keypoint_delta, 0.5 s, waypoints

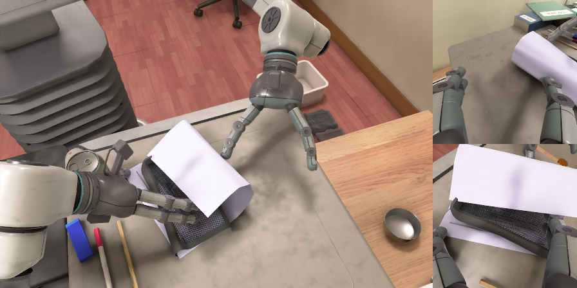R -127 516 294, 55 74 38, 75 -24 -62, 126, tips 0 -99 128, 12 74 147, -12 74 146. L 59 479 341, -17 53 -83, -96 9 26, 126, tips 0 75 145, 12 -74 147, -12 -74 147. Camera 571, -5 79 61, 100 7 0

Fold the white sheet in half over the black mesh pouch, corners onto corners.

R498502501502501497502498498t500517514i500501500m500500501 L499500500t500501500m500501501
